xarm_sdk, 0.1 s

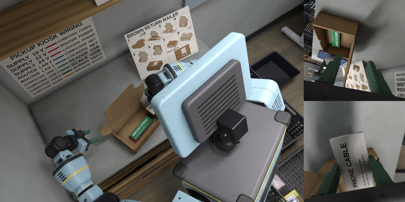R 446 -179 919, 0 0 -100, -98 18 0, 53. L 593 151 1007, -10 -66 -74, 99 -10 -5, 50. Base. Camera 67 326 2134, 30 -37 -88, -84 -53 -6
right.set_servo_cartesian([445.7, -179.1, 919.3, -180.0, 0.1, -100.3])
right.set_gripper_position(412)
left.set_servo_cartesian([592.5, 151.2, 1007.1, -176.5, 42.0, 86.3])
left.set_gripper_position(386)
base.move(0.0, 0.0, 0.0)

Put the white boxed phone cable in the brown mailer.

right.set_servo_cartesian([460.8, -120.8, 914.5, -179.9, 0.4, -97.6])
right.set_gripper_position(352)
left.set_servo_cartesian([592.3, 151.4, 1007.1, -176.4, 42.0, 86.4])
base.move(0.0, -0.1, 0.0)
